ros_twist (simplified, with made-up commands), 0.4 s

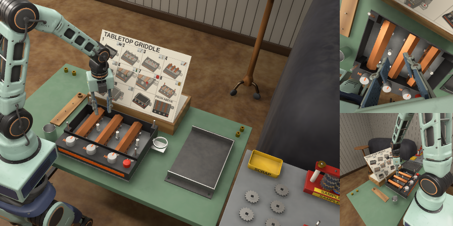R 359 -152 161, 0 -1 -100, 63 -77 1, 40. Base. Camera -608 -727 1241, 69 20 -70, 35 -93 8

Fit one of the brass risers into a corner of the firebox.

twist: {linear: {x: 0.152, y: 0.243, z: 0.029}, angular: {x: 0.01, y: 0.00, z: -0.11}}
gripper: {position: 0.040}
cmd_vel: {linear: {x: 0.000, y: 0.000}, angular: {z: 0.000}}
